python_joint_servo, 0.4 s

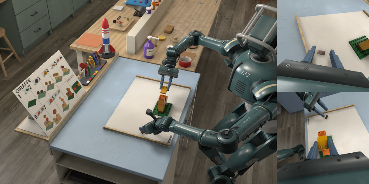R joints 75 58 -73 113 -86 55 -14, 479 -126 160, 28 62 -73, 91 -42 0, 31. L joints 77 36 -93 79 -80 32 -24, 610 73 57, 39 -63 -67, -84 -54 1, 48. Torso joints 307. Base. Camera 785 1240 1221, -9 -78 -62, -99 10 2
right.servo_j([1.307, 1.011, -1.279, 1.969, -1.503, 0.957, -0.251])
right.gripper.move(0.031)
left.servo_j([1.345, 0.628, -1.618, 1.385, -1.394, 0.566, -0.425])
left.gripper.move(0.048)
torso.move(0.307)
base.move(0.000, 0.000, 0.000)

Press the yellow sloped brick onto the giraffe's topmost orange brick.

right.servo_j([1.318, 0.880, -1.301, 1.902, -1.578, 0.955, -0.176])
right.gripper.move(0.000)
left.servo_j([1.346, 0.628, -1.619, 1.385, -1.395, 0.565, -0.423])
